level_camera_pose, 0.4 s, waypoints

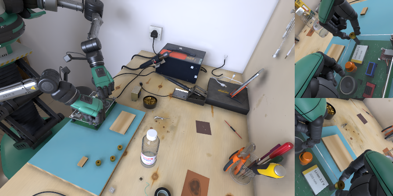R -160 496 443, 0 100 -1, 99 0 15, 5, tips 12 31 125, 16 58 125, 6 44 74, -10 41 65, -22 39 59. L -164 497 577, 0 100 0, -52 1 86, 32, tips 15 -14 124, 15 -79 125, 6 -43 74, -10 -40 66, -22 -39 60. Base. Camera 558, 5 64 77, 100 -7 0
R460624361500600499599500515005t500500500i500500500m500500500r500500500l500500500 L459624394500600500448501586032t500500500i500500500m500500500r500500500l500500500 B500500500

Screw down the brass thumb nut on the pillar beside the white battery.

R460624361500600499599500515012t497496500i503504500 L459626395500600499448501586033t500501500i500499500
